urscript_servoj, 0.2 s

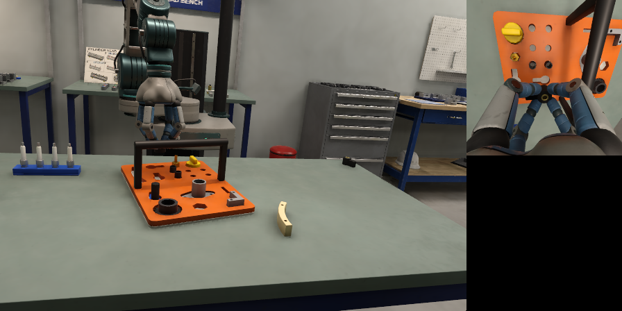R joints 64 -77 2 126 -1 45 43, 452 -71 109, 13 4 -99, 87 -49 9, 21, tips 0 -20 157, 21 0 157, 0 20 157, -20 0 157. Torso joints 591. Base. Camera 1326 -75 347, -93 21 -29, 19 98 9
servoj([1.1199, -1.3522, 0.0308, 2.1925, -0.0125, 0.7825, 0.7498])
rq_move(221)
set_thumb([0.000, -0.020, 0.157])
set_index([0.021, 0.000, 0.157])
set_middle([0.000, 0.020, 0.157])
set_ring([-0.020, 0.000, 0.157])
set_torso([0.591])
set_base([0.000, 0.000, 0.0000])

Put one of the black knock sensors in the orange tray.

servoj([1.2177, -1.4544, 0.1764, 2.1677, -0.0077, 0.6611, 0.7588])
rq_move(244)
set_thumb([0.000, -0.007, 0.150])
set_index([-0.001, 0.000, 0.145])
set_middle([0.000, -0.001, 0.145])
set_ring([0.003, 0.000, 0.144])
set_base([0.000, 0.000, -0.0001])
